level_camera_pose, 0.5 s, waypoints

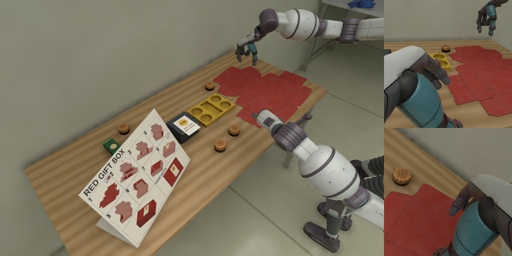R 282 756 1237, 13 99 -12, -71 17 68, 47, tips 22 11 153, 22 102 152, 8 54 93. L 320 785 761, 35 79 51, 69 15 -71, 75, tips 22 -11 153, 30 -107 155, 6 -108 154. Base. Camera 1697, -3 72 69, 100 4 0
R571689559513599488429517568047t500500500i500500500m500500500 L580696440535579551569515429075t500500500i500500500m500500500 B500500500

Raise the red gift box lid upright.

R566693566513599489429517568036t501508488i501494487 L588700469542567562571518432066t500493499i500505500m500506500 B501500500
